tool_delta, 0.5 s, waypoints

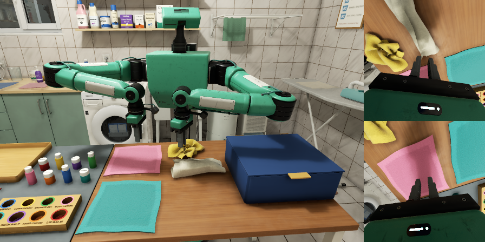R -196 441 855, 0 100 1, -16 0 -99, 18. L -1 442 804, 0 100 1, -49 1 -87, 18. Base. Camera 1391, 0 39 92, 100 0 0

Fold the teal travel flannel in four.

R496507500500500500526 L499507499500500499526 B500500500
